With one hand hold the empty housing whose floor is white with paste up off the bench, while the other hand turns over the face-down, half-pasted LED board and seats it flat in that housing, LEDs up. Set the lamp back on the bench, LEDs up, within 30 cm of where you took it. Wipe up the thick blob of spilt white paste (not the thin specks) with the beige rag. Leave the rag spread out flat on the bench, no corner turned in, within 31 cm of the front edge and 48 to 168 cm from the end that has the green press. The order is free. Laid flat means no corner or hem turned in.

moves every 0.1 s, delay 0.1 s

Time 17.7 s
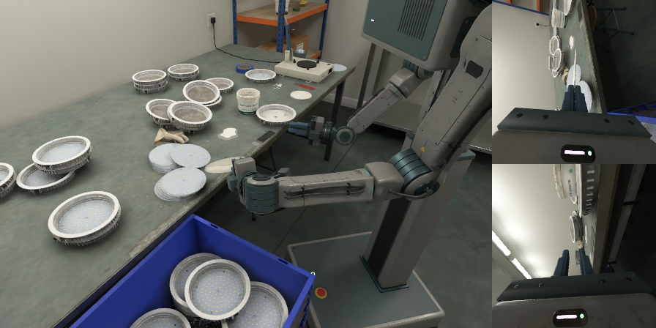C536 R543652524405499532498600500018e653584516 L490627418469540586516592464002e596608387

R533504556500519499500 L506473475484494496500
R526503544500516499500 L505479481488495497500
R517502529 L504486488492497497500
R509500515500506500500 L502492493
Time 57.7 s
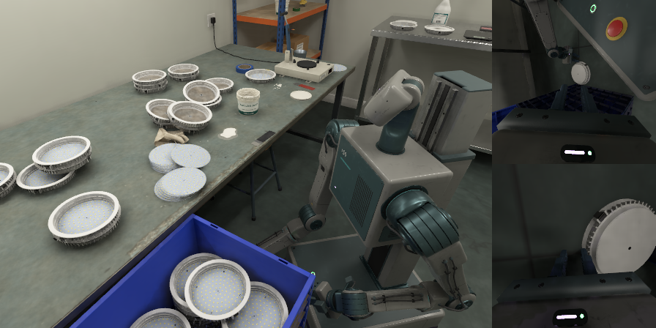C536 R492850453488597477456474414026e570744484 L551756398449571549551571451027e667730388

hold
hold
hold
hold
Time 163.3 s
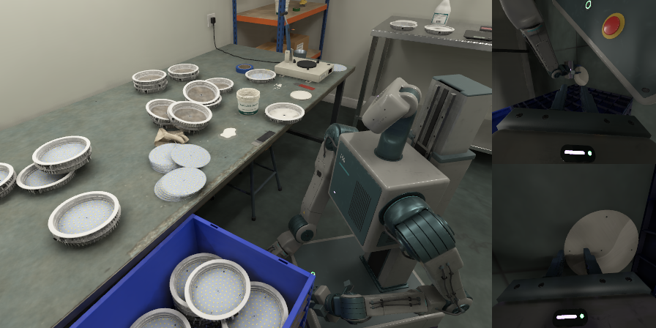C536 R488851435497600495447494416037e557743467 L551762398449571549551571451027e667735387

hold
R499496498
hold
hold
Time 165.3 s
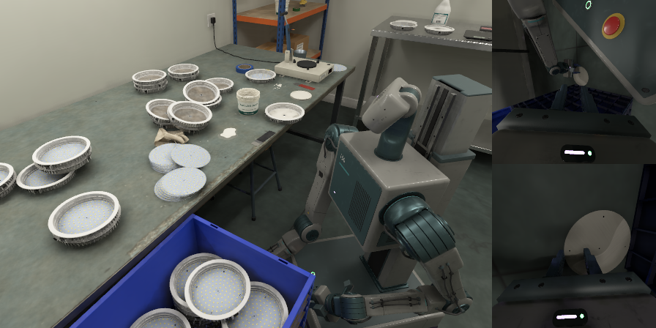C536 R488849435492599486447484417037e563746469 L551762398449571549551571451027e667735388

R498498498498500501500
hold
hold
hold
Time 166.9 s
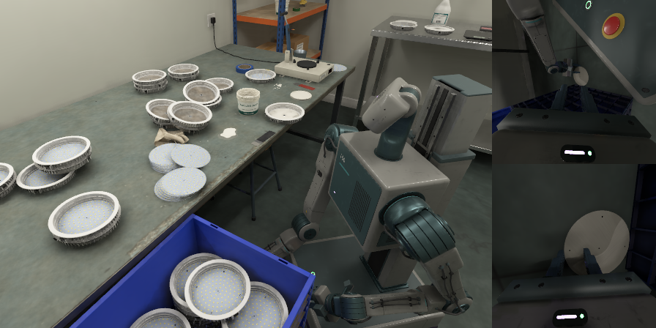C536 R488849435496598481446482418037e561745471 L551762398449571549551571451027e667735388

R498497498499500502500
R498497498499501503500
R498497498499501504500
R500498499500501504500
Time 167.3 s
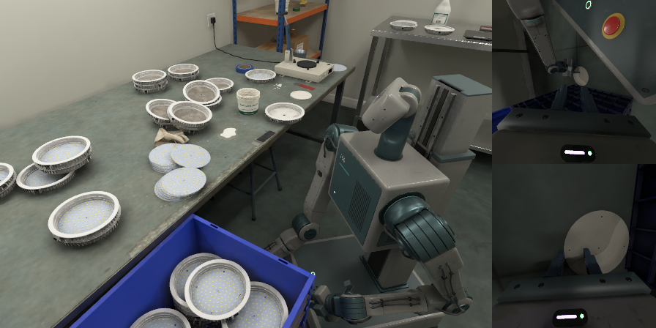C536 R488849434495598480447481418035e562746471 L551762398449571549551571451027e667735388

hold
R500498500500501504500
R499498500500501504500
R500498500500501504500
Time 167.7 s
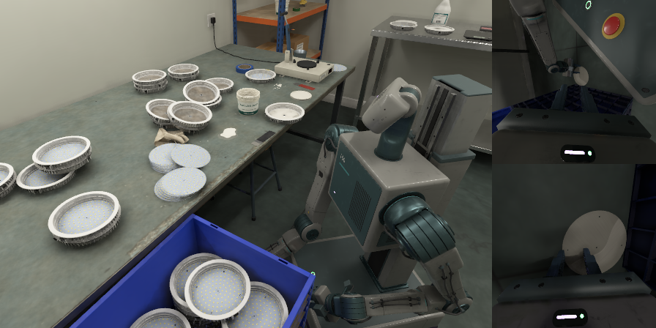C536 R488849434491598480447479418035e564746471 L551762398449571549551571451027e667735388

R500498500500500504500
R500498500500500504500
R500498500500500504500
R500498499500501503500
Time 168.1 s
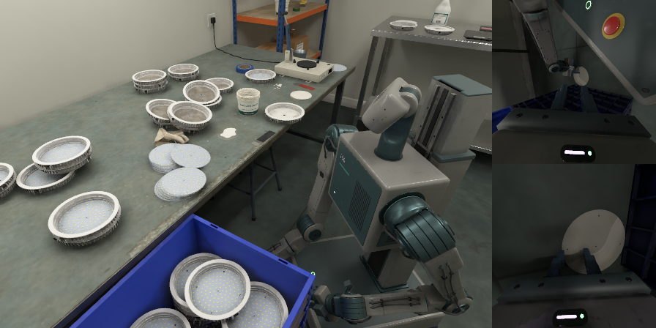C536 R487849434487597480447476419035e567747471 L551762398449571549551571451027e667735388

hold
hold
R500499500500500501500
hold
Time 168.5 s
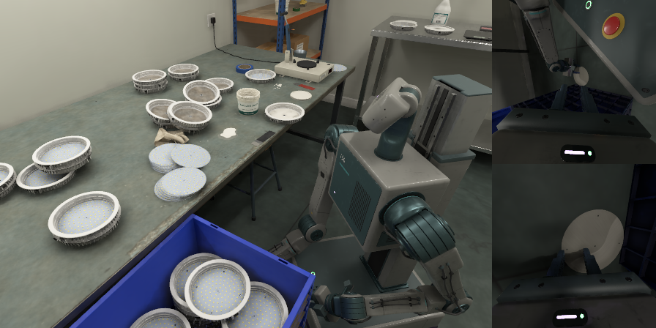C536 R487848434484597480447475419035e568747471 L551762398449571549551571451027e667735388

hold
hold
R501500502501500499500
R502500503503499497500
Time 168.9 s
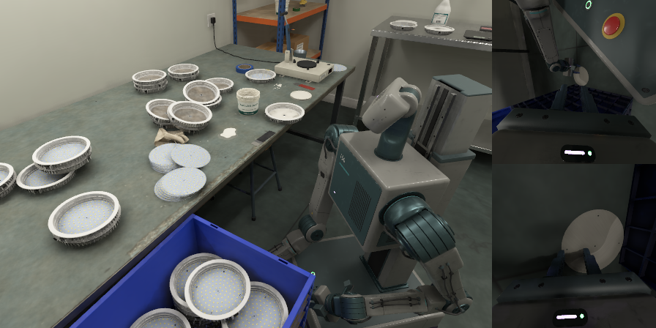C536 R487848434484597480447475419035e569747471 L551762398449571549551571451027e667735388

R504501505505499494500
R504502505507498492500
R504503504507499492500
R502504502507499493500
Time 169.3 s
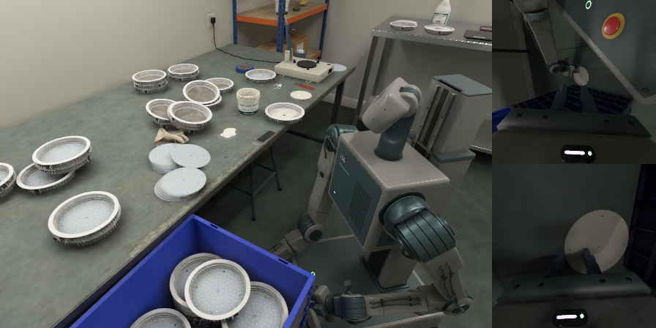C536 R488849435489598485447481417035e566747470 L551762398449571549551571451027e667735388

R501504500505499495500
R499503499504500497500
R499503498
R498502497
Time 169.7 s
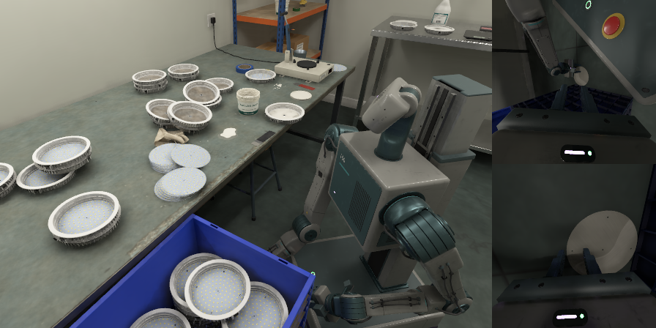C536 R489851436495599491447490416035e561745468 L551762398449571549551571451027e667735388

R498501496
R498501496
R497501495
hold
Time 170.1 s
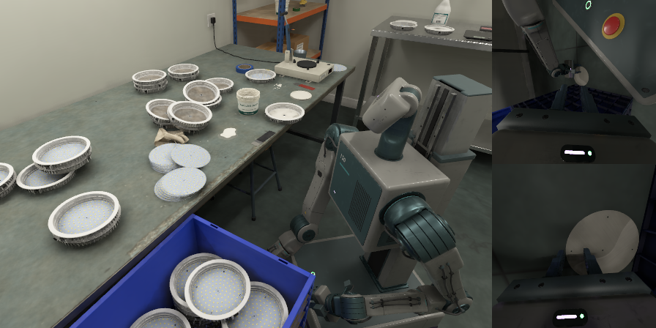C536 R489851435496600493446492416037e559744467 L551762398449571549551571451027e667735388

hold
hold
R498500497499500500500
R498499497
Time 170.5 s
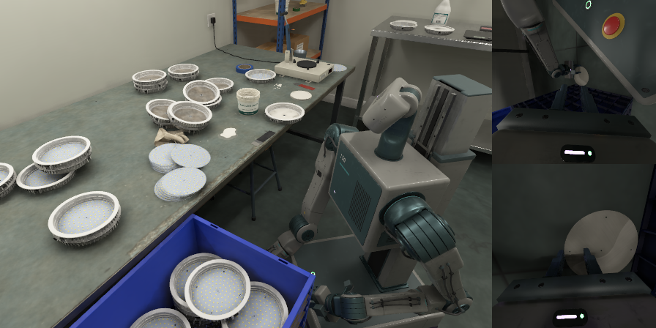C536 R488851435496600494446493416037e558743467 L551762398449571549551571451027e667735387

R498498497
R499496497
R499494497
R499493497498500502500
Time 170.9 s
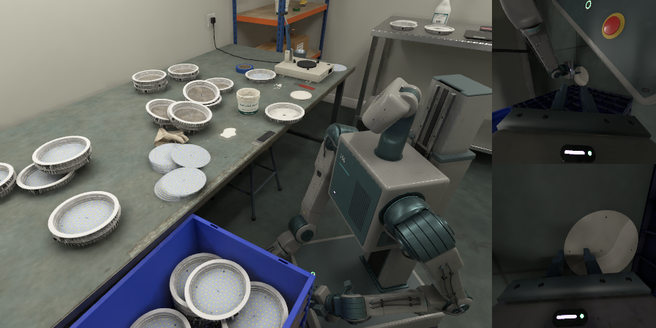C536 R488851435497600494446493416037e557743467 L551762398449571549551571451027e667735387

R498493497497500503500
hold
R498495498496501503500
R498496498
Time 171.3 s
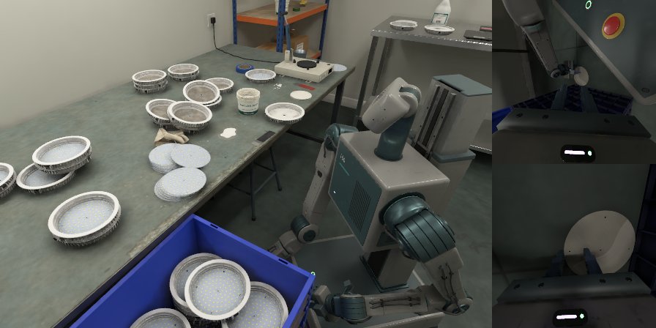C536 R488850434496600492446491416037e560744467 L551762398449571549551571451027e667735387

R498496498496502503500
R499497499497503502500
R500498501497503502500
R499498501498503502500
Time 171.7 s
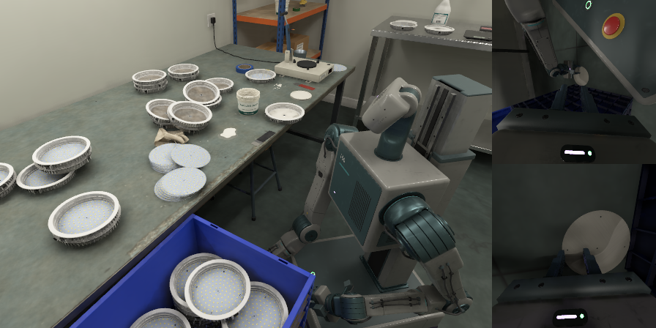C536 R488849434493599489445487417035e562745468 L551762397449571549551571451027e667735388

R500498501498503502500
R500498501499503501500
hold
R500499500
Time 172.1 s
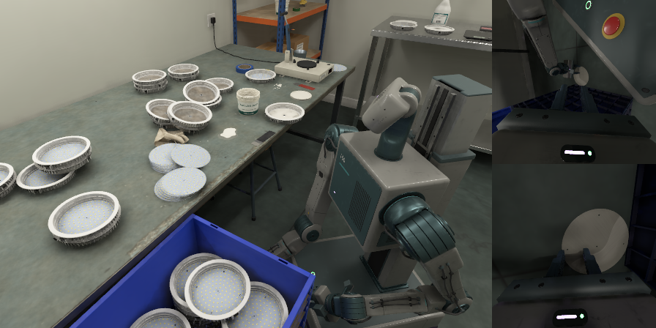C536 R488849434491599487443484420035e564746469 L551762398449571549551571451027e667735388

hold
hold
hold
hold
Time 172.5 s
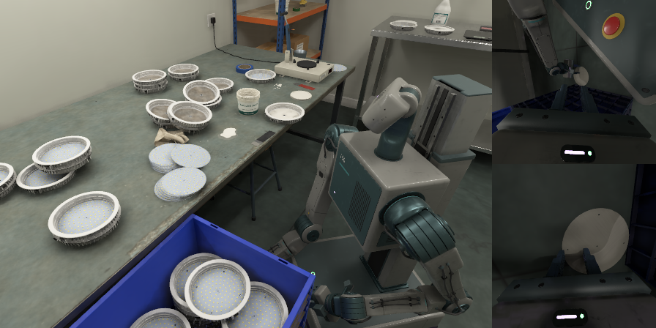C536 R488849434491599487442484420035e564746469 L551762398449571549551571451027e667735388

hold
R501499502500499500500
R502500504501498499500
R503502506502496499500
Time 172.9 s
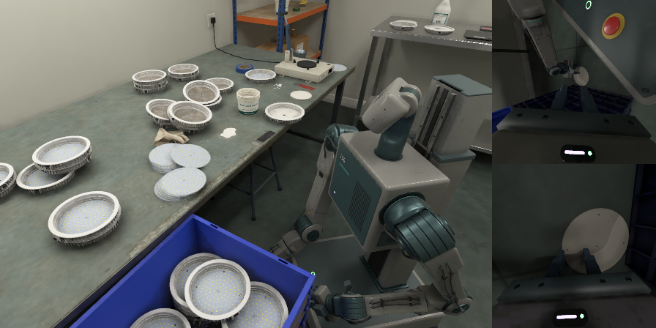C536 R488849434491599487442484420035e564746469 L551762398449571549551571451027e667735388

R504503506503495498500
R503504504503495497500
R501504502503496497500
R500504499503498498500
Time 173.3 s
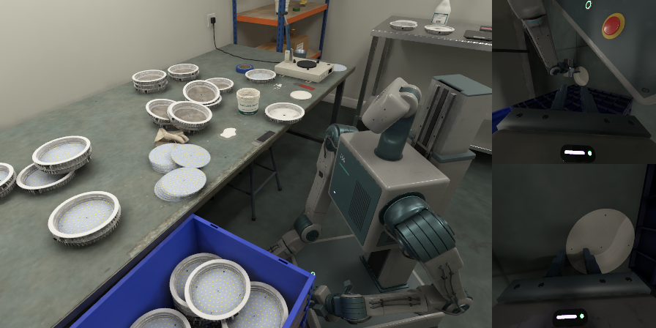C536 R489850436493599489446488417035e563745469 L551762398449571549551571451027e667735388

R499503498
R498502497
R498501497
R498501497
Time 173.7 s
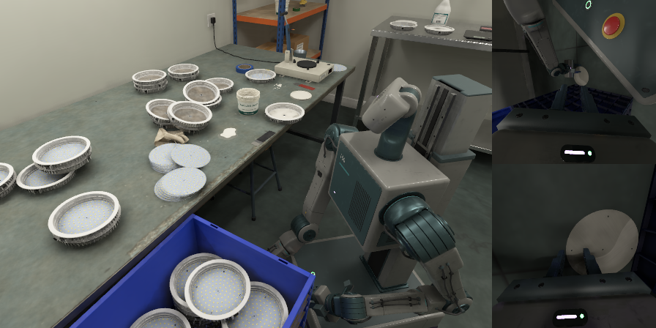C536 R488851435495600492447491416036e559744468 L551762398449571549551571451027e667735387

R498501496500500500500
R497501496
hold
R497501496
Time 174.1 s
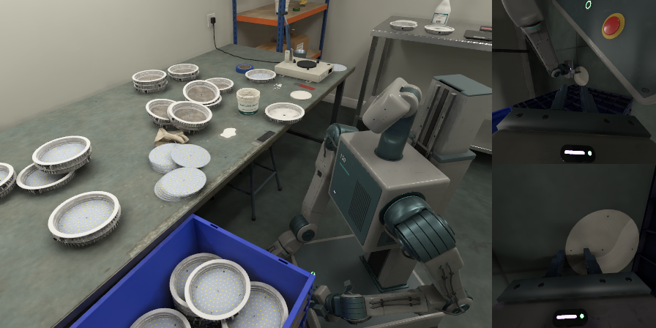C536 R488851435496600494447493416037e558743467 L551762398449571549551571451027e667735388

R498501496
R498500497
R498499497499500500500
R498498497
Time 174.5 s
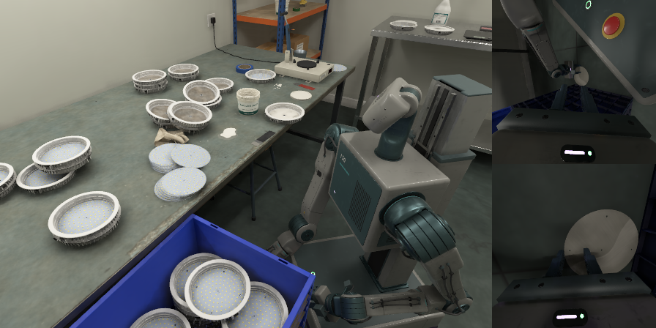C536 R488851435497600494447493416037e557743467 L551762398449571549551571451027e667735387

R499496497
R499494497
R499493497498500502500
R499494497497500503500
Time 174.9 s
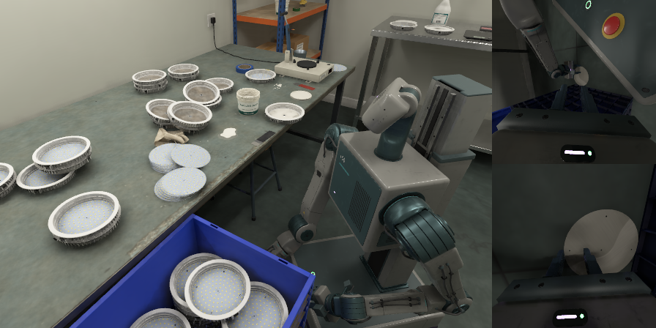C536 R488851435497600494447493416037e557743467 L551762398449571549551571451027e667735387

R499495497496500503500
R498496498495500503500
R498496498495500503500
R498497498495500503500
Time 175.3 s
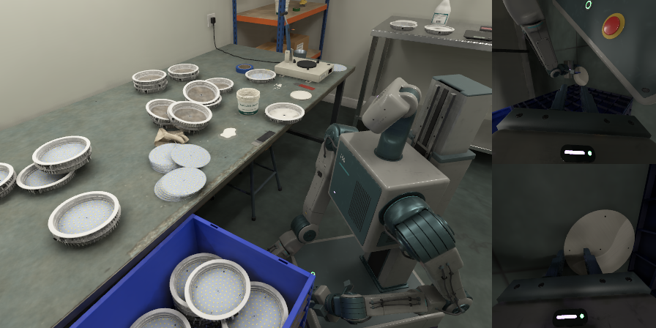C536 R488850435495599491447489416037e561745468 L551762398449571549551571451027e667735387

R498497498495500504500
R498497498495500504500
hold
R499497497497500502500
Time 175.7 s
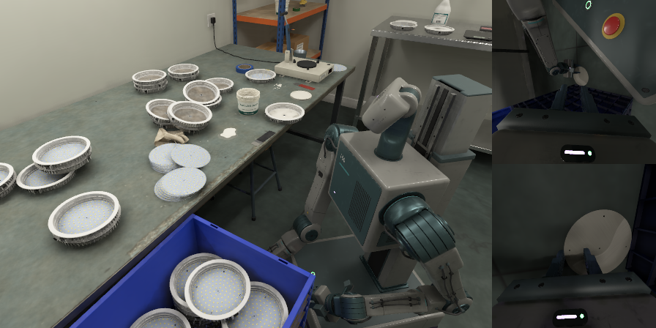C536 R488849435492599486447484417037e563746469 L551762398449571549551571451027e667735388

hold
hold
R500499501499500501500
hold
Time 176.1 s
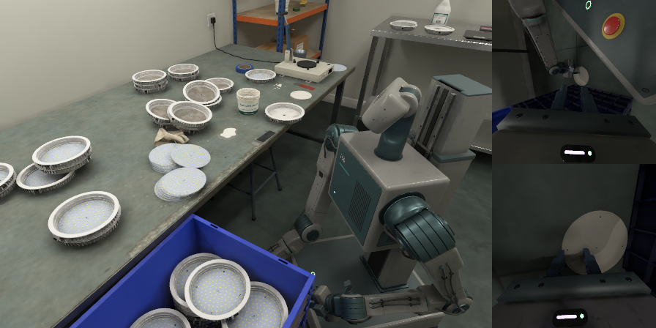C536 R488849434491598484447482417035e564746470 L551762398449571549551571451027e667735388

hold
hold
R501499501501500499500
R502500502502500498500
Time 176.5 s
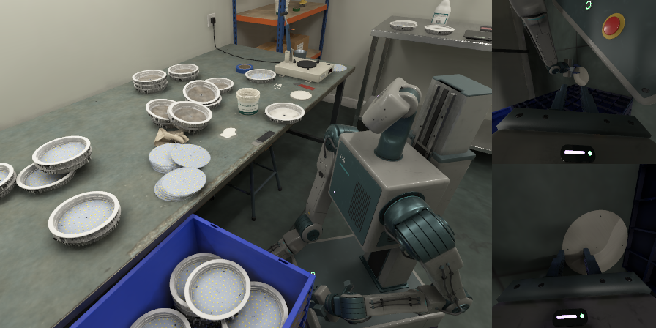C536 R487849434490598484448481417035e564746470 L551762398449571549551571451027e667735388

R503501504504500498500
R503502504505500497500
R502503503505500497500
R501503501505500497500
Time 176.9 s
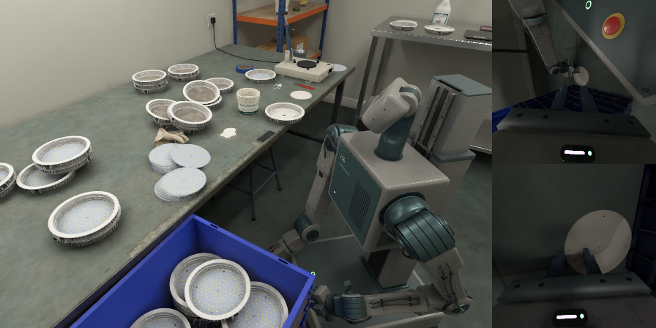C536 R488850435492599487447485416035e563746469 L551762398449571549551571451027e667735388

R500503500504500497500
hold
R499500500
hold
